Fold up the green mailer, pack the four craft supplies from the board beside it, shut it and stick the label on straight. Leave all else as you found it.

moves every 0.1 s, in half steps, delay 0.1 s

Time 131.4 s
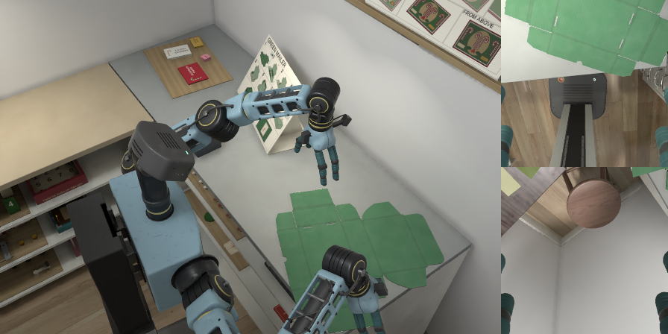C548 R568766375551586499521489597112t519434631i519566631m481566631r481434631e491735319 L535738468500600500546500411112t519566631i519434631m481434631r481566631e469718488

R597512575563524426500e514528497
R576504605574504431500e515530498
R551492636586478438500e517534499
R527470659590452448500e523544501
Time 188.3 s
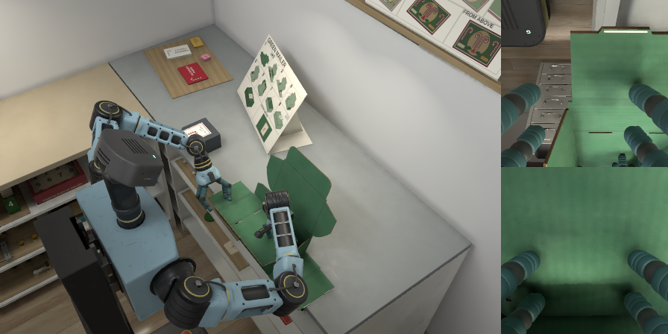C548 R514845479507600505444500583064t519460631i519540631m481540631r481460631e513790400 L462842516530585456583500556064t519540631i519460631m481460631r481540631e377763542

L587498499
Ri500502501 L593498507
L593498491
L589498464
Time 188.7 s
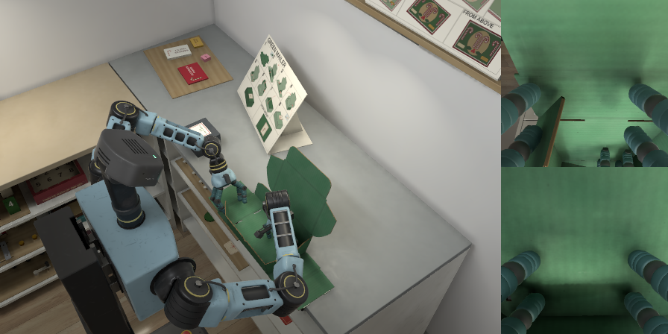C548 R514845479507600505444500583064t519460631i519539631m481540631r481460631e513790400 L477842516529585456583501556064t519540631i519460631m481458631r481540631e391765543

L568500437e572502494
Ri500503501 L544500422m500503500e553496495
L521500437
L508498462
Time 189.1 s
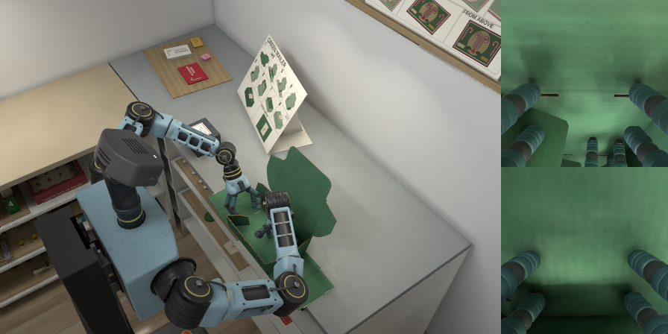C548 R514845479507600505444500583064t519460631i519540631m481540631r481460631e513790400 L486842506529585456583500556064t519540631i519460631m481461631r481540631e401765542

hold
Rt500500501
hold
Ri500503500 Lm500499500
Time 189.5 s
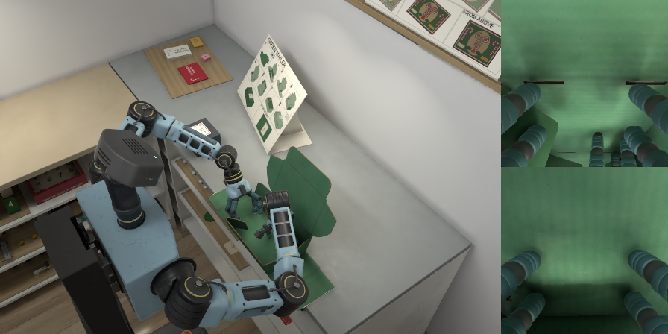C548 R514845479507600505444500583064t518460631i519540632m481540631r481460631e513790400 L486842504530585456583500556064t519540631i519460631m481462631r481540631e401765542

hold
Lm500498500
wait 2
Lm500497500
Rt501499500 L500500503
L491500529
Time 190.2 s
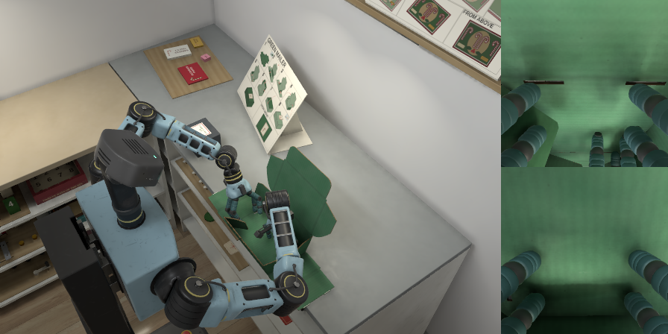C548 R514845479507600504444501583064t518461631i519540631m481540631r481460631e513790400 L486842504530585456583500556064t519540631i519460631m481461631r481540631e401765542

L480500562m500497500
L459500585
Rt500499500 L440500595
L424500598m500501500
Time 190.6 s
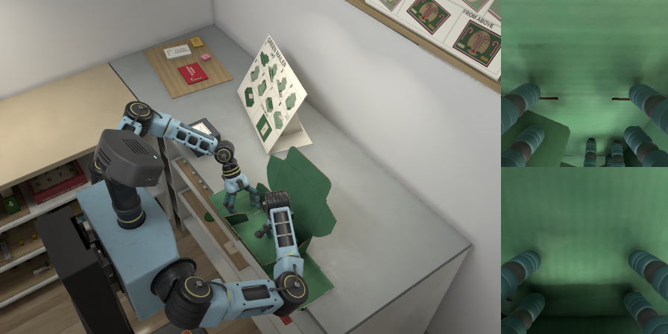C548 R514845479507600504444500583064t519460631i519540631m481540631r481460631e513790400 L482842514530585456583500556064t519540631i519460631m481459631r481540631e394765543

L426500600
L472500596
L532500591
L580500576
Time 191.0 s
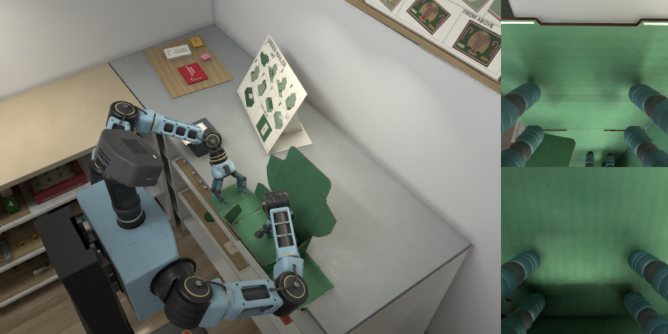C548 R514845479507600505444500583064t518460631i519540631m481540631r481460631e513790400 L473842531530585456583500556064t519540631i519460631m481460631r481540631e389766543

L598500554
L590500501e593508488
Ri500503501 L569498448
L519498420
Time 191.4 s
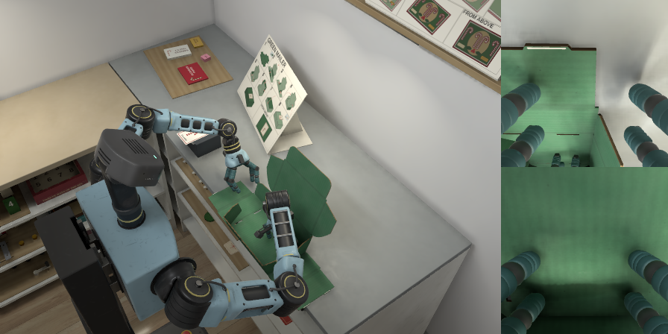C548 R514845479507600504444500583064t518460631i519540631m481540631r481460631e513790400 L487842538529584455583501556064t519540631i519460631m481460631r481540631e404768542

L471498419
L443498422
Ri500503501 L442498416
Rt501499501 L467500405r500498500
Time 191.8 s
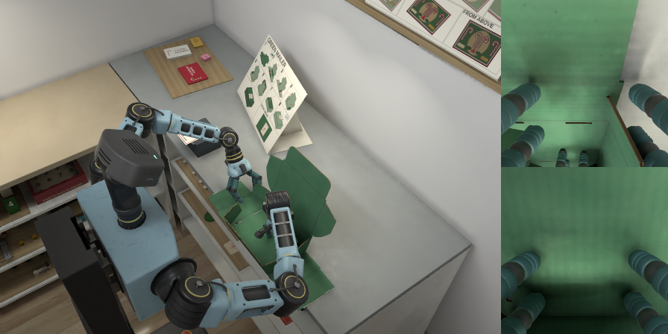C548 R514845479507600505444500583064t518460631i519540631m481540631r481460631e513790399 L484842525530585457582500557064t519540631i519460631m481460631r481542631e396765543

L499500401
L535500410r500497500
L558500426r500496500
L552498452
